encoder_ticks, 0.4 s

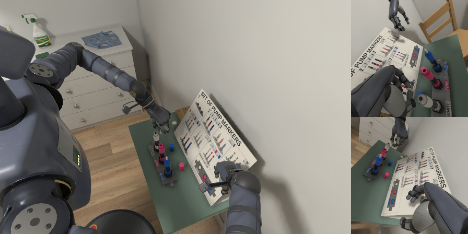R joints 76 52 -93 99 97 -44 -31, 519 -157 203, 0 0 -100, 34 94 0, 45, tips 15 16 124, 23 77 125, 6 77 125, -10 40 66, -22 40 60. L joints 52 67 -82 117 70 -31 -8, 432 191 148, 5 -7 -100, -54 84 -8, 0, tips 18 -35 106, 19 -54 107, 7 -45 63, -10 -43 56, -22 -42 51. Torso joints 822. Camera 243 -423 929, 26 63 -73, 91 -41 -3
2908,2640,995,3175,3154,1545,1694,45,15,16,124,23,77,125,6,77,125,-10,40,66,-22,40,60,2638,2812,1116,3378,2840,1691,1952,0,18,-35,106,19,-54,107,7,-45,63,-10,-43,56,-22,-42,51,822

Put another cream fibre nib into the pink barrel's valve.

2908,2640,995,3175,3153,1545,1695,45,15,16,124,24,76,125,6,77,125,-10,40,65,-21,39,59,2616,2745,1136,3446,2693,1620,2105,0,18,-42,103,20,-49,104,7,-45,62,-10,-42,56,-21,-42,51,822
